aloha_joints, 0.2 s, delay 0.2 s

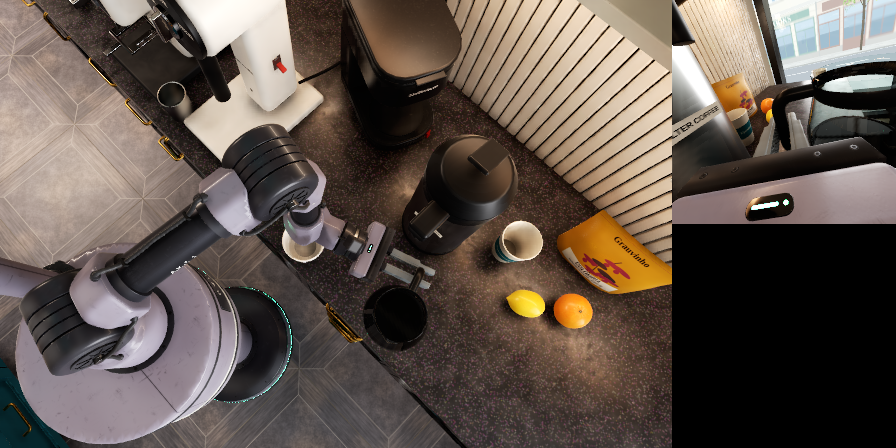R joints 11 67 113 86 -96 -150, 485 -308 146, 36 -91 -18, -93 -37 -1, 17. Torso joints 379. Camera 262 -277 1083, 18 18 -97, 71 -70 0
[0.190, 1.174, 1.970, 1.506, -1.670, -2.626, 0.15, 0.379]

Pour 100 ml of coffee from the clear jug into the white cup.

[-0.031, 1.074, 2.123, 1.594, -1.723, -2.406, 0.00, 0.379]
